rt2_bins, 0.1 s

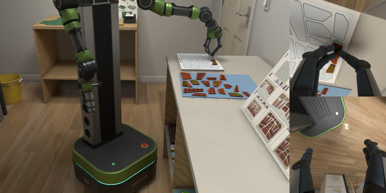R 58 -218 650, 12 -9 -99, 94 -32 14, 126, tips 0 -75 146, 12 74 147, -12 74 147. L 362 494 872, 0 0 -100, 60 80 0, 6, tips 0 10 144, 12 -16 146, -12 -11 146. Base. Camera 1210 -949 1347, -63 64 -43, 71 70 1

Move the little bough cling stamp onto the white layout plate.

0 128 128 128 128 128 128 0 128 128 128 128 128 128 128 128 128 128 128 124 128 128 128 255 128 129 129 128 127 128 128 127 129 128 128 128
